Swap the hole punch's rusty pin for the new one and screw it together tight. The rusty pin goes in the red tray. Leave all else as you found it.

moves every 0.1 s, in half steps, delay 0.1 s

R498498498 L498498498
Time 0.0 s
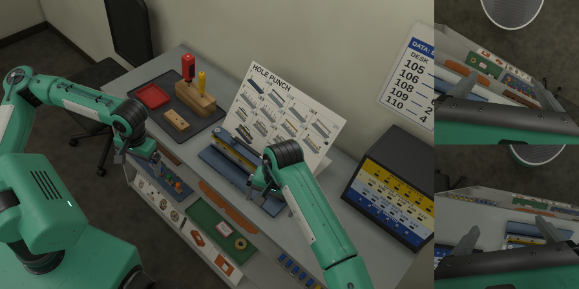C551 R544722377500600500409500541110e572681289 L452730413500600500409500541110e369689453

R498492498 L498492498
R496478500e500480504 L496480500e500484500
R496462500e500462504 L496464500e500468500
R496450498e500454504 L496452498e500456500
R496448498e500454504 L498448498e502456500
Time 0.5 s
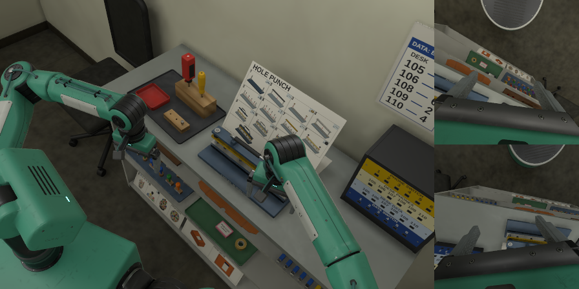C551 R544715377500600500409500541110e572675289 L452724413500600499409500541110e369683453

R498452498e500454504 L498452500e502458500
R498462500e500458504 L498464500e500462502
R496476500e502468502 L496478498e500474502
hold
R498498498
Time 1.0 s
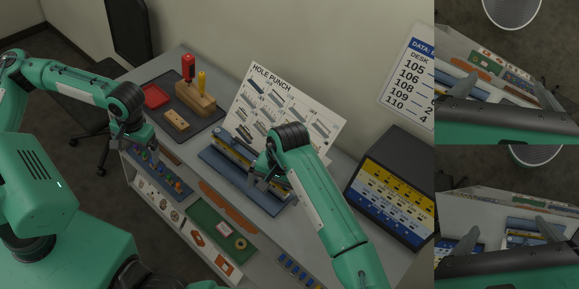C551 R544707377500600500409500541110e572666290 L452716413500600500409500541110e369674453

L498498500
hold
hold
B501500496
B504499486
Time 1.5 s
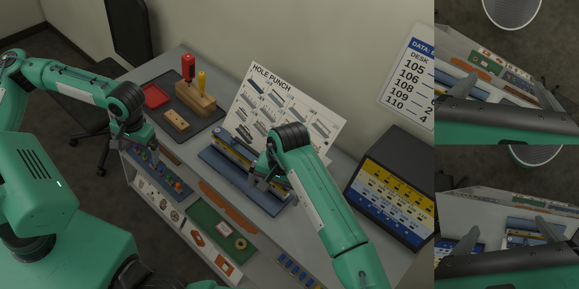C551 R544707377500600500409500542110e572667289 L452715413500600499409500541110e369674454

B509497471
B513496456
B517494443
B519493434
B520493430
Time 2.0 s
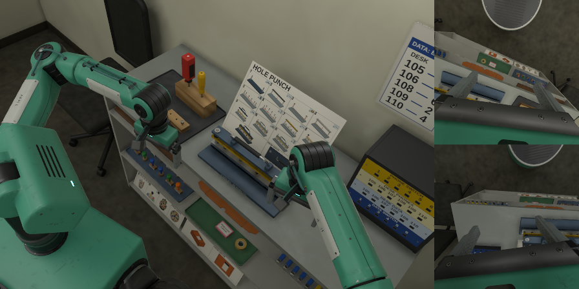C551 R559708359500600500418500557110e571667267 L474716411500600499417500556110e400674465

B521493428
B520493431
B519494436
B516495446
B512496459
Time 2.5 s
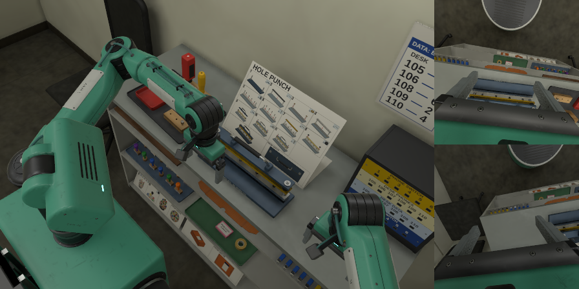C551 R572708332500600500432500574110e565667242 L502716401499600500432500573110e437674470

B507497474
hold
hold
hold
hold
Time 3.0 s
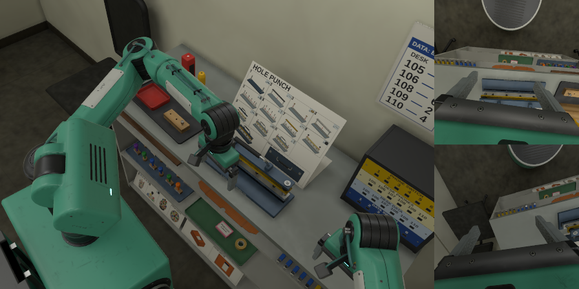C551 R574707324500600500437500578110e561666233 L508715397500600500437500578110e452674471

hold
hold
R496498500
hold
hold
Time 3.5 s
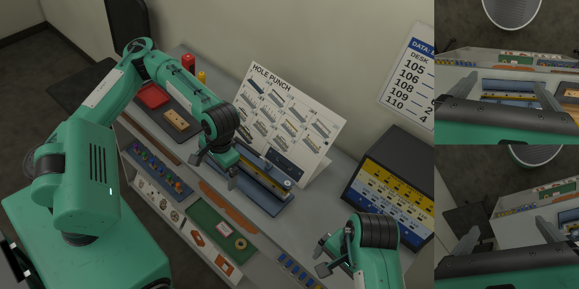C551 R575707324500600500437500578110e561667233 L509716397499600500437500578110e452674471

hold
R498498500500544500500 L494498518500504500460
R498498500500590500500 L490498538500510500460
R496498502500606500500e496486502 L486498566500518500460
R494496502500608500500 L482498588500526500500
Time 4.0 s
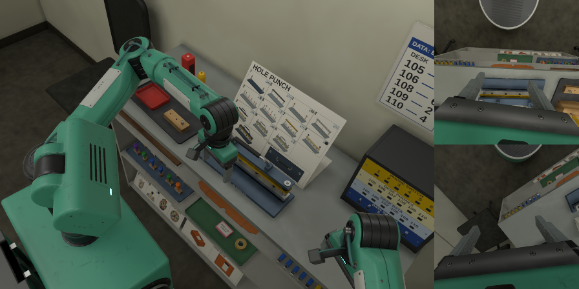C551 R575708324500600500485500599110e560666233 L507715405499600500443500582070e446676474

R494496500500606500500 L477498600500528500500
R496498500500608500500 L477498604500530500500e420518534
R498498498498608500500e504502504 L479498604500530500500e418494526
R498498498498608500500 L479498606502530500500e422492520
R498500500500608500500 L479496606502530498500e426506518
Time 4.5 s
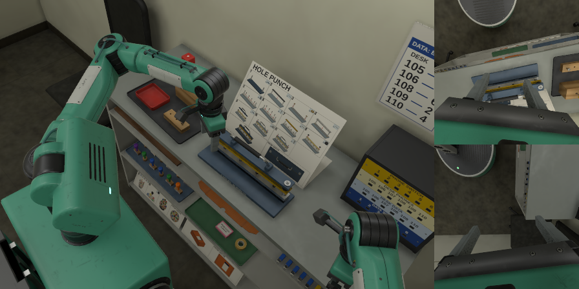C551 R575708324500600500574500567110e560665233 L502715433499600500467500594066e425679482

R496498500500610498500 L479498606500530500500
R496498500500610500500 L477498608500530500500
R498498502500602500460e506506504 L479498608502530500500
R496502510504566502460 L479496606502530500500
R490510520510528506460 L479496604502530500500
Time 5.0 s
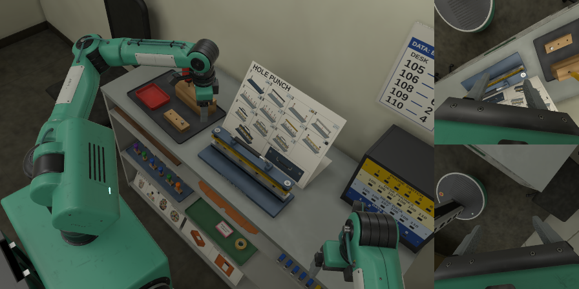C551 R574708325499600501599501485078e561666233 L497715462499600499495501600066e409683485

R486518534518512510460 L479498604500530498500
R482522544524510512460 L479498606502530498500e472500500
R482524552528512514462e504512500 L481498606502530500500
R480524554528516516500 L481496604502530500500
R480524556528516518500 L481498606502530500500
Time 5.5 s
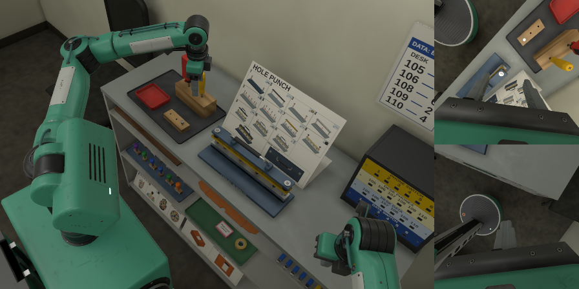C551 R571713335490597520596515476000e561669233 L492715488500600499520501598066e402684485

R480526556528516520500 L479504606502530500500
R482524556528516520500 L481508606502532500500
R482524556528518520500 L481512606502532498500
R482524556528518520500 L481518604502532498500
R480524556528516518500 L481524600502530500500
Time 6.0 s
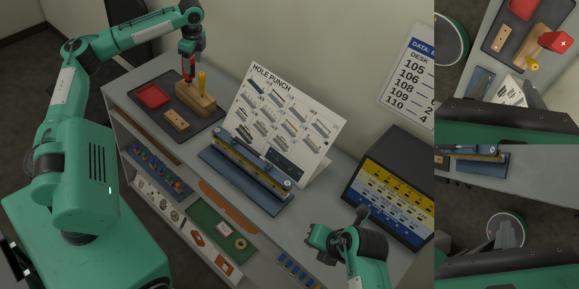C551 R566721352477585548585541467000e564674234 L486718519500600499550501587066e402686485

R480526556528516518500e510510512 L483530600502530500500e530500500
R480526556528516520500 L485532598502530500500
R480524556528518520500 L486532592502528498500
R478524554528518518500 L488534580502526498500
R478520552526516516500 L490526562504520500500
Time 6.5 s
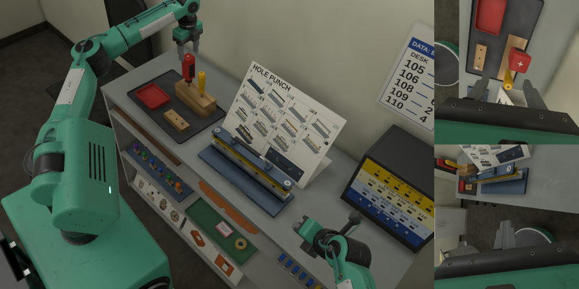C551 R561728366473568568572561467000e566677236 L482726543500600499569501573066e409687485

R480518546524516514500 L494516540504512500500
R486512532518512510500 L500506516502506500500
R490506520512508506500 L500500502
R494502510508504502500
R496500502
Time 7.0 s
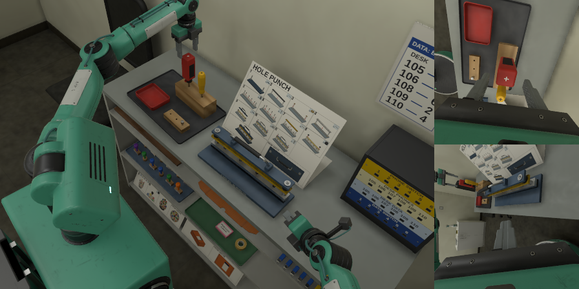C551 R557732376475553581562573471000e569681241 L481730550500600500575501566066e415688485

R498498498
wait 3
R498498498 L498496496
hold
L498496496
hold
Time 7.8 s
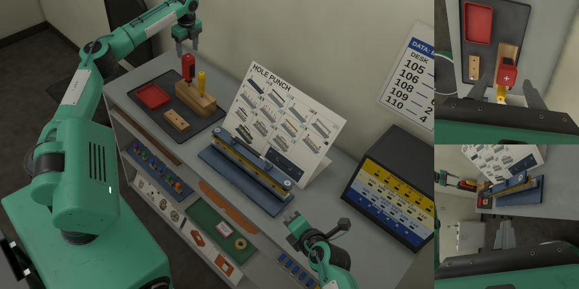C551 R557732376475553581562573472000e569681241 L481729550500600500575500567066e414688485

R498498498
hold
L498504496
L500518494
R498498498 L500536494
L500552496
L498558498
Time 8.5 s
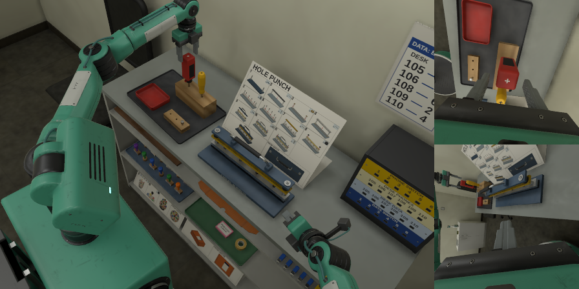C551 R557732376475553581562573472000e569681240 L481735549500600500575500567066e414690485

L500560498e500524502
L500552496e502516500
L498540496
L498522498
L498506498502500498500
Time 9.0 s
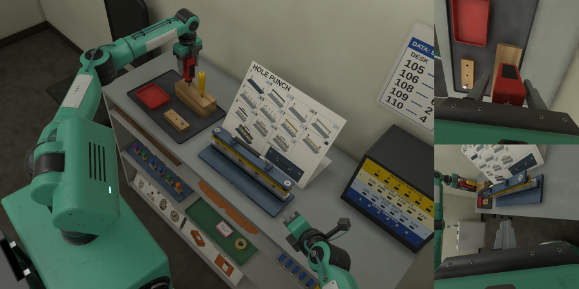C551 R557732376475553581562573472000e569681240 L481749549500600500575500567066e412696485

hold
hold
R498498498
L500498498500500500460
L500498498500500500460
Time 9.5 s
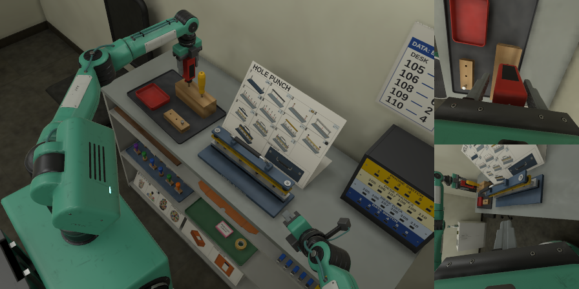C551 R557732376475553581562573472000e569681240 L481750549500600501575499567060e411696485

L498498498500500500460
L498498498500500500460
L498498498500500500490
L498498498500500500490
L498498498500500500490
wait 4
R494502506504504502500 L498480498
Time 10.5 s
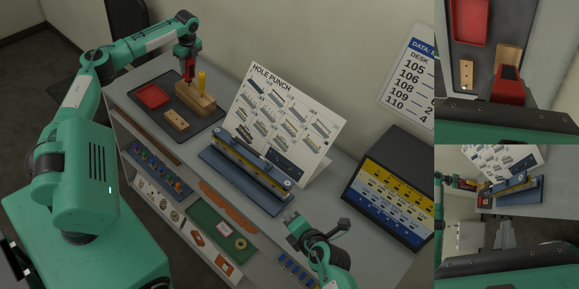C551 R557731376475553581562573472000e569681240 L481750549500600500575500567042e412696485

R490506518510510504500 L498462498
R484510530514514508500 L498440498
R478512540520518510500 L498426498
R474514546524522510500e526444580 L498418498
R470514548524524512500e527440600 L496420492
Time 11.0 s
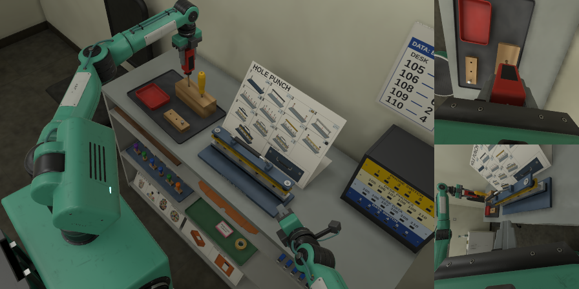C551 R553735385483538591552582476000e573675251 L481735549500600500575500567042e413690485

R470516546522528512500e529474598 L476434470
R470518546520530510500e529520596 L454450444500498500500
R466518544518530510500e530552590 L450464422
R462516544518530510500e528576588 L466476406500498500500
R462516544518530512500e522592590 L503480402
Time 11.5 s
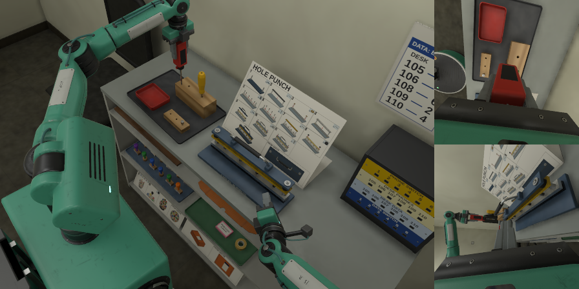C551 R545739397503522598539590479000e579676271 L473724537500600501574499567042e399688485

R466518544516532512500e515590596 L536484406498498500500
R466518544516532512500e507582608 L558484406498498500500
R464516542516530512500e495580610 L562484408
R462512542516530514500e483578614 L560482408498498500500
R464510542516532514500e477576610 L558480410
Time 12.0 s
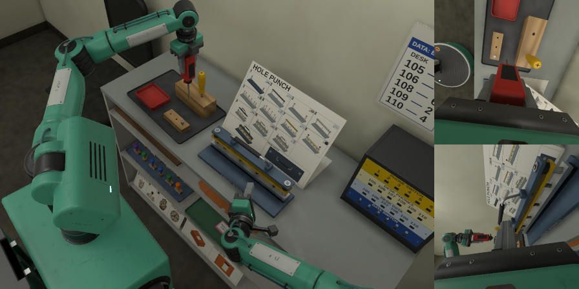C551 R534744411531509595520597484000e581702304 L486720511500600500572500569042e398687485

R466510542516532512500e467580604 L560482412500498500500
R466510542516532510500e457580602 L562482410500498500500
R466510540516532510500e452576594 L560484410500498500500e558488496
R464508538516532510500e444572590 L560484410e560488494
R464506534514530510500e442562580 L554486418500498500500e558490494
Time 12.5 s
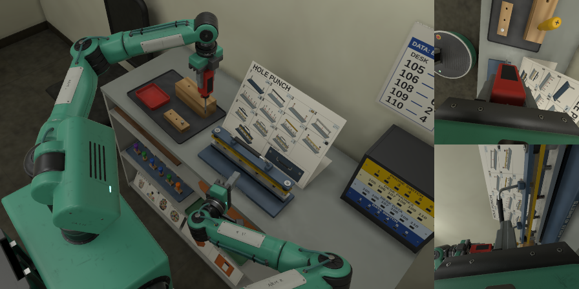C551 R525747422554502584507599493000e572719326 L501717490500600501571500570042e409685485

R464506528510528508500 L548494428e554494492
R470504520508522506500 L532508452
R480500512506514504500 L514518478
R490498504 L502514492
L498504496500498500500
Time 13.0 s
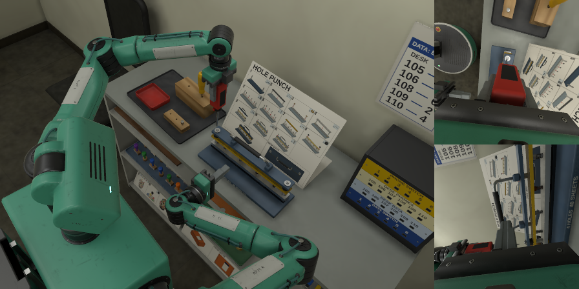C551 R518749428570500572500600500000e558732343 L510719478500600500571500571042e419685484

R500498496500500500500
L500494496
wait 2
R500498496
R502498496
hold
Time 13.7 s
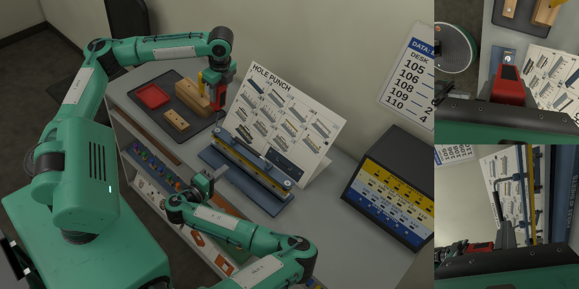C551 R518749428570500572500600500000e558732343 L510719478500600500570500571042e419685484

hold
hold
L502506498
L504516500
L504516500
L502508498
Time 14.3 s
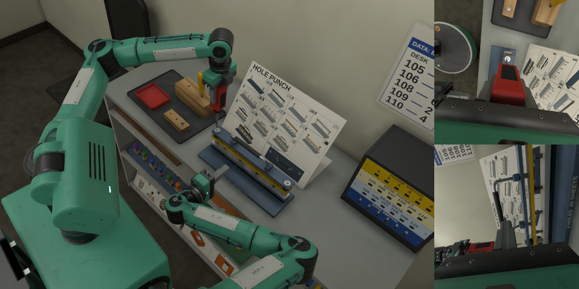C551 R518749428570500572500600500000e558732342 L511722478500600500570500571042e419686484

L500506496
L498506496
L498504496
L500506496
L500506498
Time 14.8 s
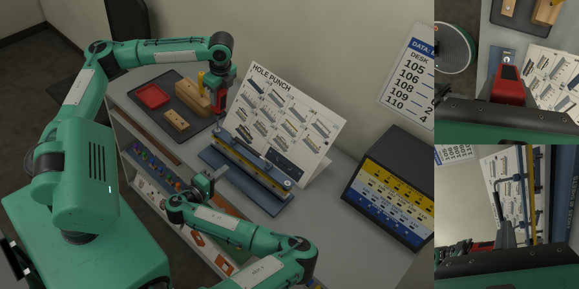C551 R518749428570500572500600500000e558732342 L511724478500600501570499571042e419687484

L500506498498500500500
hold
hold
hold
L500508496
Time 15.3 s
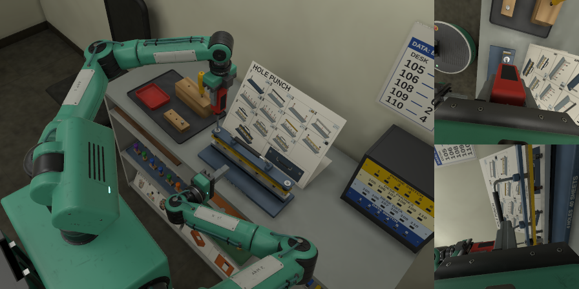C551 R518749428570500572500600500000e558732342 L511724479500600500570499571042e419687484

hold
hold
hold
hold
hold
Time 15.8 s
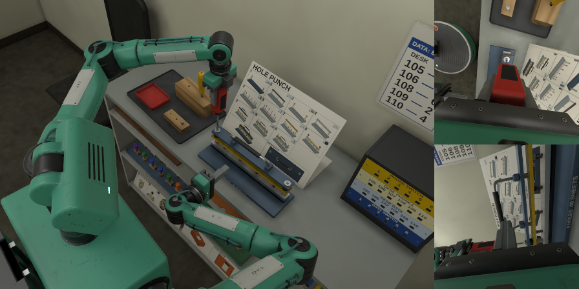C551 R518749428570500572500600500000e558732342 L511723479500600501570499571042e419687484

hold
hold
L500510496
hold
L500508496
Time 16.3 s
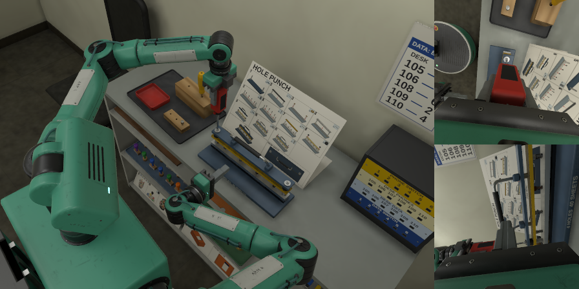C551 R518749428570500572500600500000e558732342 L511723479500600501570499571042e419687484

hold
hold
hold
hold
hold
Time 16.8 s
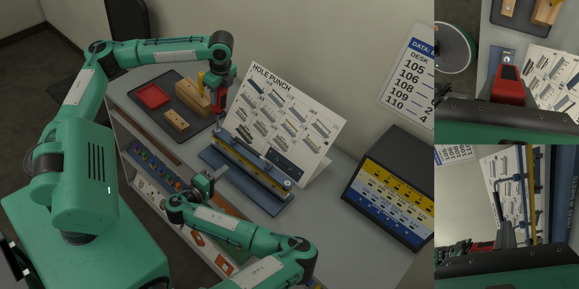C551 R518749428570500572500600500000e558732342 L511723479500600501570499571042e419687484

hold
hold
L500510498
hold
L500508496
